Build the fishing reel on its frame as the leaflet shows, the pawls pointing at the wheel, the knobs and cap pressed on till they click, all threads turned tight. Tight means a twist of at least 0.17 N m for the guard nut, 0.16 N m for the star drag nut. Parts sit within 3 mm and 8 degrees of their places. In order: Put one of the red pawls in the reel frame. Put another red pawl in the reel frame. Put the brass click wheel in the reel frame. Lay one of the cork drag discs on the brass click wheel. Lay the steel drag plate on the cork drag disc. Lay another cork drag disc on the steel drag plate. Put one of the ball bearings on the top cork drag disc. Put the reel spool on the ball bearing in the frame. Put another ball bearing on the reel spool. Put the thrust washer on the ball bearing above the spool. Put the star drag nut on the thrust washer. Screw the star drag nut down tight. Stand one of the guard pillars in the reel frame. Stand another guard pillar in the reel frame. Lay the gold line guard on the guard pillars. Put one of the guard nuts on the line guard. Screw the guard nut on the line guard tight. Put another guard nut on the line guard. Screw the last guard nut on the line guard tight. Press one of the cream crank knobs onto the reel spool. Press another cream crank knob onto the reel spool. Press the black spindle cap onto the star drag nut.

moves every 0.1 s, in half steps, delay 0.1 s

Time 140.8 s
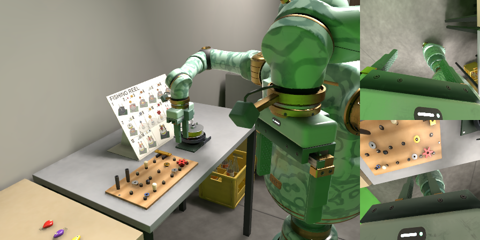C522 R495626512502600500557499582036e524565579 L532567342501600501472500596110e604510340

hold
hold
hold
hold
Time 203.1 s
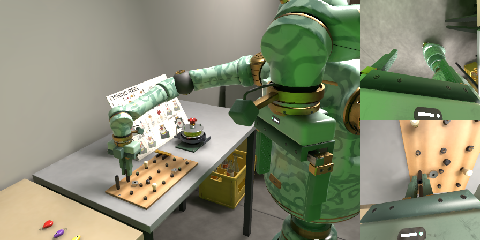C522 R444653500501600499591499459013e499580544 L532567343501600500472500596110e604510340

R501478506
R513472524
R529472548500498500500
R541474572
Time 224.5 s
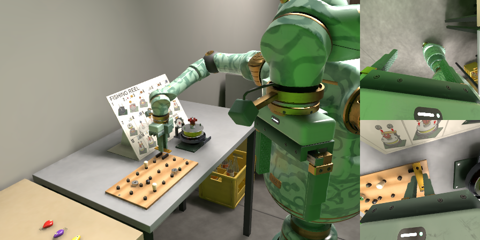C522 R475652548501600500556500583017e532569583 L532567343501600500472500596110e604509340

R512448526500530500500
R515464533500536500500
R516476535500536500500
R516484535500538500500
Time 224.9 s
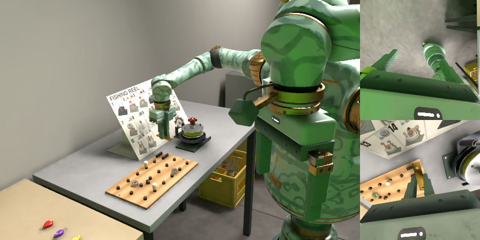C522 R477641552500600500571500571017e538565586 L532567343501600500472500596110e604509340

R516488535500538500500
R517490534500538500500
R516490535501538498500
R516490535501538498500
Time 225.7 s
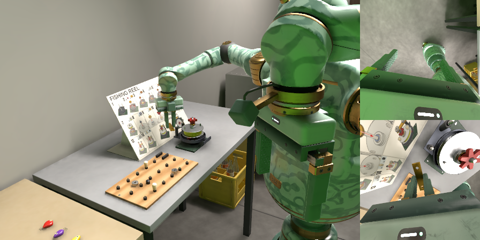C522 R483636567500600500597500522017e550562590 L532567343501600500472500596110e604509340

R516490535500538500500
R517490534500538500500
R517490534500538500500
R517490534500536500500
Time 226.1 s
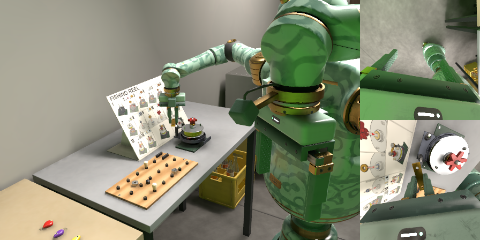C522 R487634575500600500600500494017e555560591 L532567343501600500472500596110e604509340

R516490535500536500500
R516490535500538500500
R517490534500538500500e520504503
R517494534501538498500
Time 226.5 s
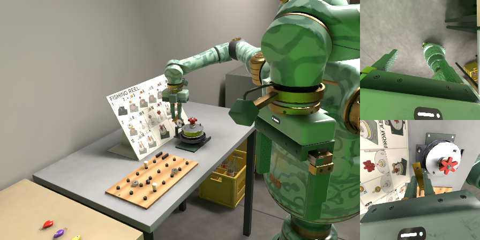C522 R490632582500600499594500467017e560559592 L532567343501600500472500596110e604509340

R513502532500536500500
R508514521500522500500
R504522509500508500500
R502516501500502500500
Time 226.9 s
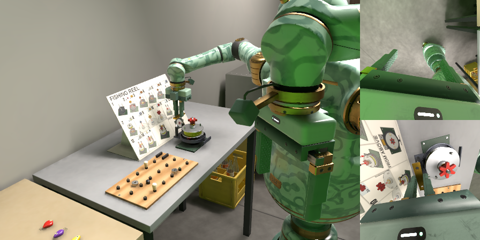C522 R493633588500600499584499446017e563559592 L532567343501600500472500596110e604509340

hold
hold
hold
hold
R500500500
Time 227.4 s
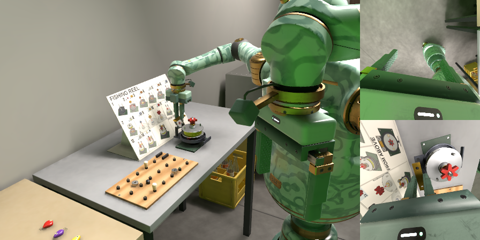C522 R493635588500600499584499445017e562560592 L532567343501600500472500596110e604509340

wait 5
R501498498
hold
hold
hold
R500506500
R501512498
R501514498
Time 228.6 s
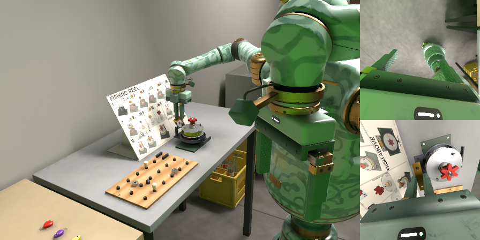C522 R493636588500600499584499445017e562560592 L532567343501600500472500596110e604509340

R500512500
R500508500
R500506500
R504504500
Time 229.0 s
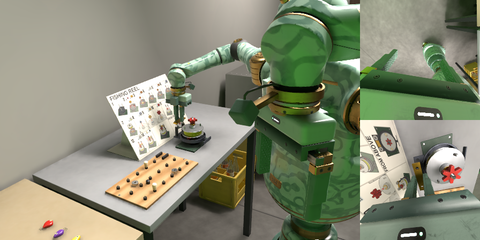C522 R493638588500600499584499445017e561560592 L532567343501600500472500596110e604509340

R507504500
hold
hold
hold
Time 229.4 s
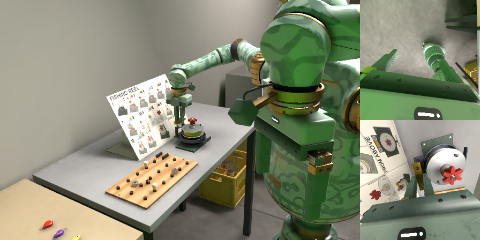C522 R493639588500600500583500445017e562560592 L532567343501600500472500596110e604509340

R504508500
R503518499
R501518498
R501514498
hold
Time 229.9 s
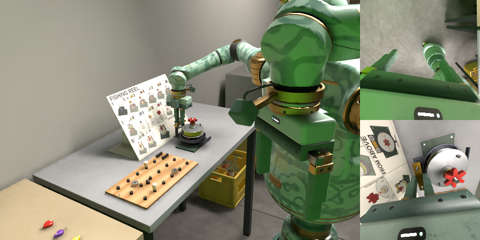C522 R493642588500600499583500445017e561560592 L532567343501600500472500596110e604509340

R500502500
hold
R498504499
hold
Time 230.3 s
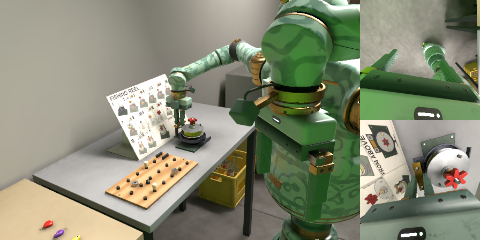C522 R493642588500600499584499445017e560560592 L532567343501600500472500596110e604509340

R498504499
hold
R497498498
hold
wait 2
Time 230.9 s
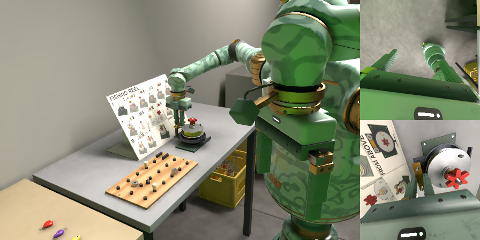C522 R493643588501600500583499445017e559561592 L532566343501600500472500596110e604509340

R498498499499500502510
R498498499499500502506
hold
hold
hold
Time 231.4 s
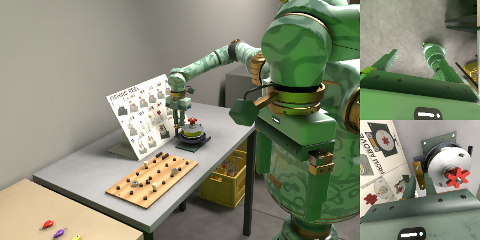C522 R492643588500600499584499445023e559561592 L532567343501600500472500596110e604509340

hold
hold
R501480498
R500460493
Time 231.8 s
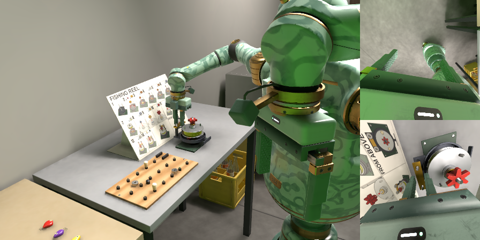C522 R492643588500600499584499445023e560561592 L532567343501600500472500596110e604509340

R499456464500494500500
R496466430500486500510
R493488404500482500500e482508498
R491508392500480500500
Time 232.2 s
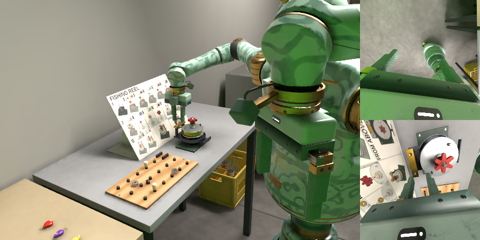C522 R492635578500600499587500451033e561559592 L532567343501600500472500596110e604509340

R491518389500478500500
R493522388501478498500
R493520388500478500500
R493520388498478499500
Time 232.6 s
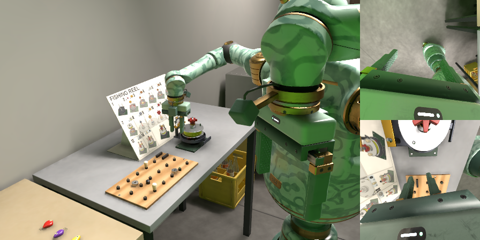C522 R490639554500600501594500465033e551562590 L532567343501600500472500596110e604509340

R492518390498478499500
R493520388500478500500
R493520388500480500500
R491522392498480499500e417520452
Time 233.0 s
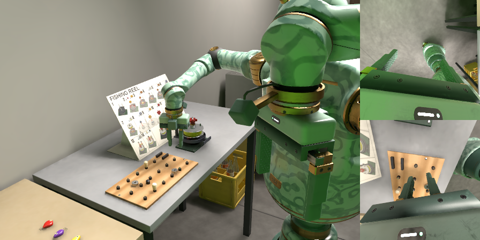C522 R489643531501600501598500480033e535566585 L532567343501600500472500596110e604509340

R494534410497482501500
R494546433499486502500
R499546464
R500536488
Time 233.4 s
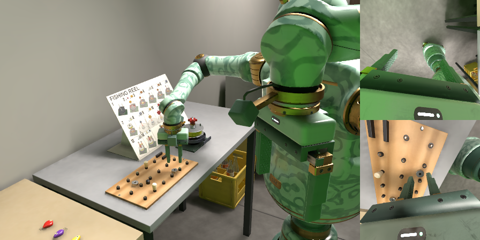C522 R487651513501600500600499492033e520571575 L532567343501600500472500596110e604510340

R502518501
R502506501
hold
R500500500500498500500
hold
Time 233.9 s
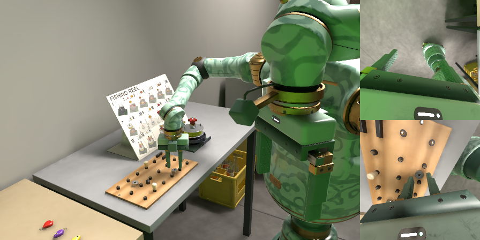C522 R487655513501600500600499491033e519573573 L532567343501600500472500596110e604510340

hold
hold
R499506502
R499514502498500499500
R501520503
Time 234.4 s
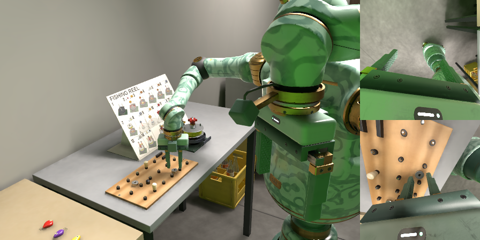C522 R487655513501600500600499492033e518574573 L532567343501600500472500596110e604510340

R501522503
R500518500
R500512500
hold
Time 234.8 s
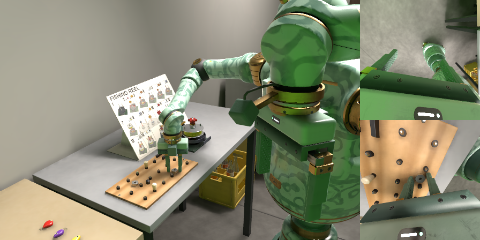C522 R487660513501600499600499492033e518575572 L532567343501600500472500596110e604510340

hold
R501498498500498500478
hold
hold
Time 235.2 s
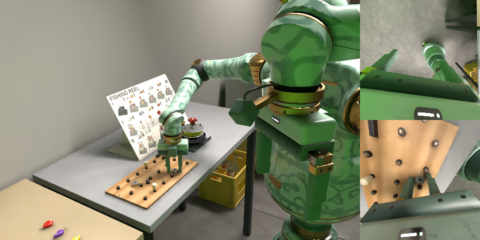C522 R487660513501600499600499493033e518576572 L532567343501600500472500596110e604510340

hold
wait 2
R502486501
R500470507500498500500
R502458532500488500500
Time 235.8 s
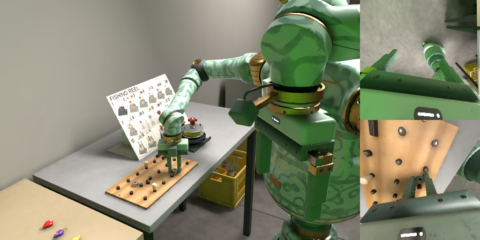C522 R487659513501600499600499493023e518575572 L532567343501600500472500596110e604510340

R502456558500474500500
R505460576500466500500
R504466582500464500500
R503470584500464500500
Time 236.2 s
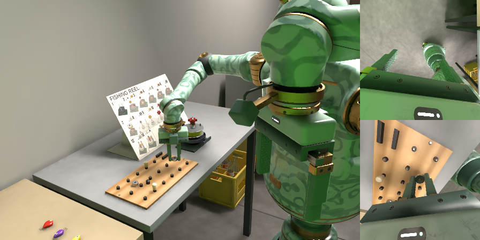C522 R488651524501600499600499509023e526570579 L532567343501600500472500596110e604510340

R503470584502464501500
R504470585502464501500
R504470585500464500500
R503470584500462500500
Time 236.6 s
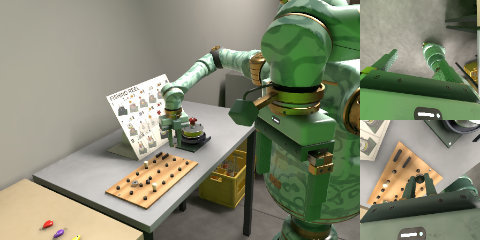C522 R488645541501600499594500535023e540565587 L532567343501600500472500596110e604510340

R503470584502462501500
R505470583502462501500
R504470582500464500500
R503470584500464500500e537496509
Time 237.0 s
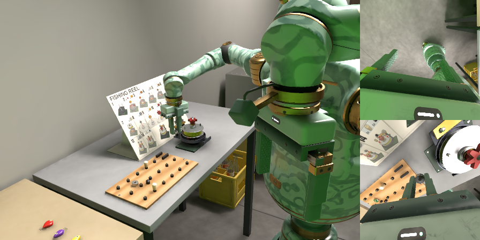C522 R489638559500600499581500559023e551562590 L532567343501600500472500596110e604510340

R503470584500462500500
R503476579502464501500
R506486571502468501500
R503504544502480501500
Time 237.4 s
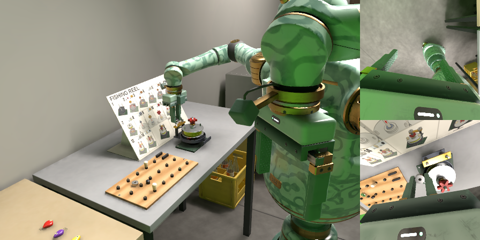C522 R489632576500600499563501578023e558560592 L532567343501600500472500596110e604509340

R501518517
R499516502501498498500
hold
hold
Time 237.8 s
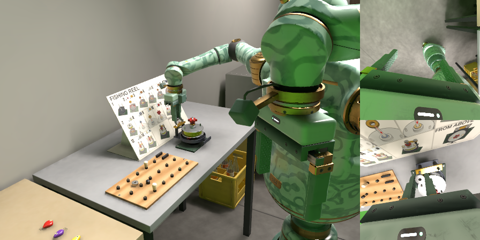C522 R489635582501600499555500583023e559560592 L532567343501600500472500596110e604510340

hold
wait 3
R501506503
R501514503
R501516503
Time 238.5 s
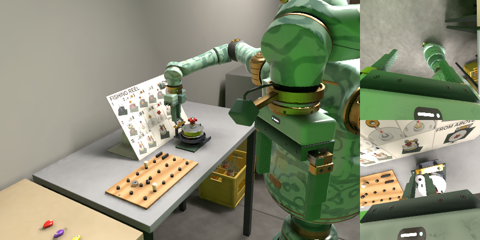C522 R489635582501600499555500583023e558560592 L532567343501600500472500596110e604509340

R502512501
R500508500
R500508500
hold
